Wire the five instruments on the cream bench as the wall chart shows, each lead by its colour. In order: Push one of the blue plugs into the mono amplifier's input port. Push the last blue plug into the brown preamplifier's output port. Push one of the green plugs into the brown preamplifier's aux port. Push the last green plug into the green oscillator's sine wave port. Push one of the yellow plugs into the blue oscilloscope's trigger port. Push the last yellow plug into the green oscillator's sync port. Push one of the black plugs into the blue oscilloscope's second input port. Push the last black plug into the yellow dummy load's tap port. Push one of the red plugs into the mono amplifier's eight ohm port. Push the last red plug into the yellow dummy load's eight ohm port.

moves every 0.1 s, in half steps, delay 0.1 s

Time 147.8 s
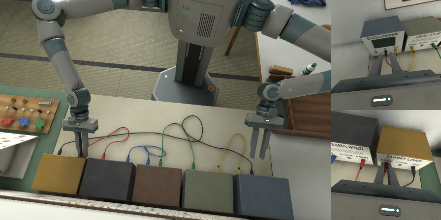C567 R412720284493570429401500510013e390637404 L594705280491557419401500511028e681645351

R501496507e491518514
hold
hold
hold
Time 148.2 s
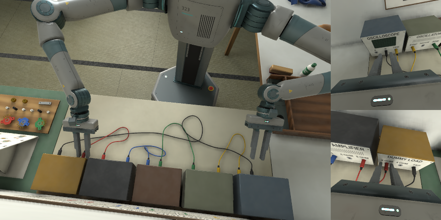C567 R413720284493570429400501510028e389639406 L595705279491557419401500511028e681645351

hold
hold
hold
R501484510498500501500
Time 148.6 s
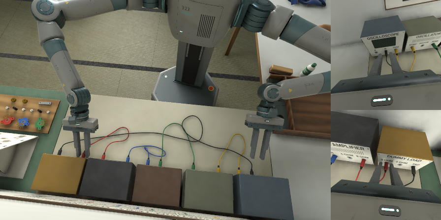C567 R412720285493569428401501510028e389639406 L594705280491557419401500511028e681645351

R502466517
R501438526494500502500
R498416525490502504532
R497398508484502503500
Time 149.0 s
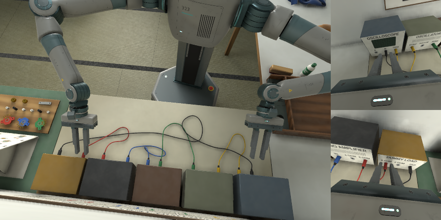C567 R412711288492567426401499510048e387635412 L594705280491557419401500511028e681645351

R495392488481500503500
R499404474483498502500
R502426475486498502500
R504456483
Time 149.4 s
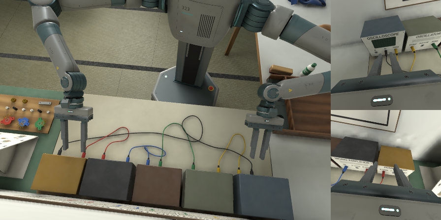C567 R412694285491559420401499510060e386632415 L594705280491557419401500511028e681645351

R503480495
hold
hold
hold
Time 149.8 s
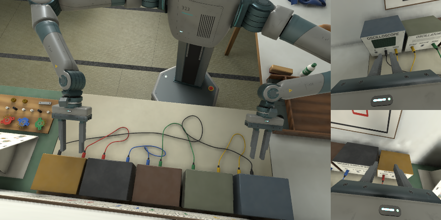C567 R412691284491558419400499510060e386631415 L594705280491557419401500511028e681645351

hold
hold
hold
hold
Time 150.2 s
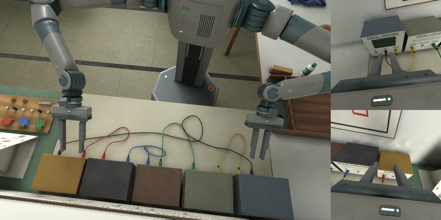C567 R412691284491558419400499510060e386631415 L594705280491557419401500511028e681645351

hold
hold
hold
hold
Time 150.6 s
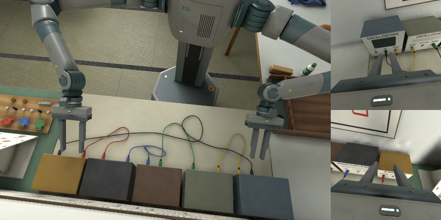C567 R412692284491558419400499510060e386631415 L594705280491557419401500511028e681645351

done
